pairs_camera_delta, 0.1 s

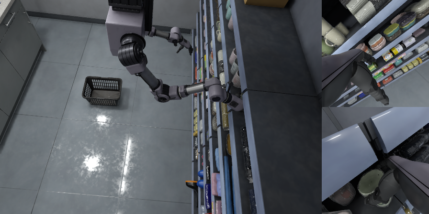R 492 -44 1291, 66 -20 72, 60 72 -35, 76, tips 15 1 124, 25 92 126, 5 90 126, -14 87 122, -36 86 109. L 202 -471 1942, -8 48 87, -99 -9 -4, 96, tips 15 12 123, 26 -105 124, 5 -106 125, -16 -106 122, -40 -102 103. Base. Camera 2431, 8 -48 -87

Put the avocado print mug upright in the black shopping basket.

R: position x=+0 y=+0 z=+0 grip=-18 thumb thumb_x=+2 thumb_y=+46 thumb_z=-7 index index_x=-2 index_y=-23 index_z=-1 middle middle_x=+0 middle_y=-10 middle_z=-1 ring ring_x=+0 ring_y=-2 ring_z=+0 little little_x=+0 little_y=-1 little_z=+0 | base forward=+0 left=+0 turn_left=+0.0
